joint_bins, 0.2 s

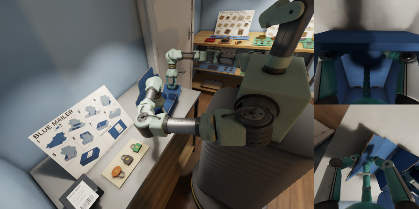R joints 73 38 -66 80 124 -116 -21, 561 -220 48, -4 22 -97, -16 96 22, 13, tips 0 -24 147, 8 5 147, -8 5 147. L joints 77 18 -81 89 116 -114 -33, 518 47 17, 0 -2 -100, 76 64 -1, 74, tips 0 45 146, 39 -23 146, -39 -22 147. Torso joints 339. Base. Camera 94 582 677, 48 -59 -65, -84 -53 -13

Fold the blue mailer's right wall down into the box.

130 127 126 130 129 127 132 12 128 128 128 127 127 128 129 128 128 128 128 128 128 128 128 128 141 128 129 128 128 128 128 128 128 128 128 128 128 128
